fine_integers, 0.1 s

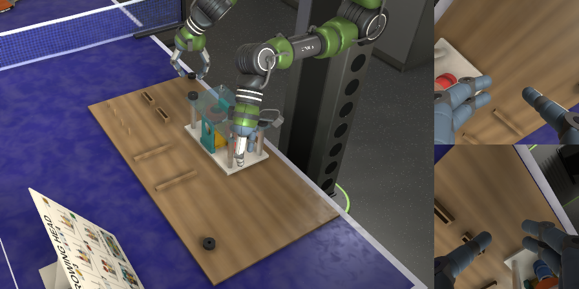R 350 -116 125, 0 0 -100, -85 52 1, 36, tips 0 -27 145, 12 26 146, -12 26 147. L 432 279 138, 0 0 -100, 74 67 0, 37, tips 0 28 145, 12 -26 147, -12 -26 147. Base. Camera 948 938 901, -42 -62 -66, -84 54 2
34979,-11613,12490,15362,-27378,-94,3620,0,-2705,14517,1152,2637,14648,-1151,2612,14657,43217,27929,13819,-12792,-28676,52,3697,0,2772,14541,1152,-2629,14660,-1151,-2641,14666,0,0,0

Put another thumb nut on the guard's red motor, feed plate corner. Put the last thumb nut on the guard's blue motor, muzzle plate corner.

31621,-17497,9245,16579,-26742,-52,3603,0,-2671,14501,1152,2575,14668,-1152,2583,14651,49176,31864,10859,-11143,-29348,60,3683,0,2780,14537,1151,-2581,14651,-1152,-2636,14661,0,4,-1
